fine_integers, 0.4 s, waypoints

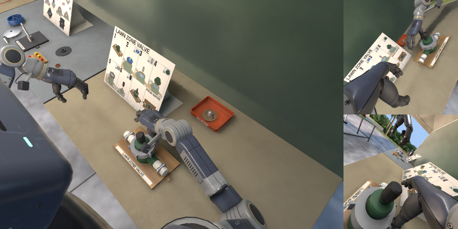R 465 119 102, 14 30 -94, 39 86 33, 96, tips 10 -13 122, 21 107 124, 4 108 125, -13 109 121, -28 106 101. L 428 394 218, 0 0 -100, -65 76 0, 60, tips 15 -9 124, 23 -84 125, 7 -84 126, -10 -40 66, -21 -39 60. Base. Camera 57 -209 831, 56 28 -78, 41 -91 -4
46502,11853,10201,6471,29606,5052,9600,1011,-1313,12163,2111,10720,12366,397,10796,12460,-1260,10879,12089,-2808,10589,10125,42837,39442,21836,-10963,29395,38,5991,1478,-901,12422,2340,-8374,12518,662,-8412,12553,-976,-4033,6629,-2113,-3893,5967,0,0,0

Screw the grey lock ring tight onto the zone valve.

44326,9800,10105,6325,29632,4925,9600,1011,-1713,12063,2121,10767,12319,405,10820,12432,-1282,10899,12009,-2775,10595,10102,42825,39476,21828,-10962,29392,49,6026,1523,-826,12454,2338,-8392,12518,665,-8406,12557,-983,-3972,6561,-2090,-3888,5963,9,12,-2
